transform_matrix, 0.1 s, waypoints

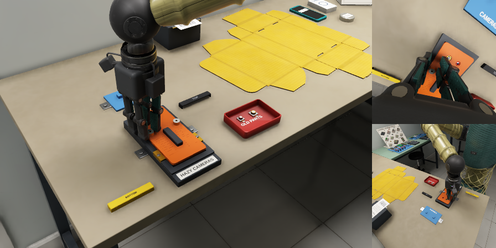R 754 120 49, 0 0 -100, 35 -94 0, 23. Base. Camera 205 328 536, 67 -37 -64, -48 -88 1
matrix: 0.937 0.348 -0.002 0.754 0.348 -0.937 0.002 0.120 -0.001 -0.003 -1.000 0.049; gripper: 0.023
base: 0.000 0.000 0.000

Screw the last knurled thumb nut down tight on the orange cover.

matrix: 0.871 0.492 -0.002 0.753 0.492 -0.871 0.001 0.123 -0.002 -0.002 -1.000 0.049; gripper: 0.020
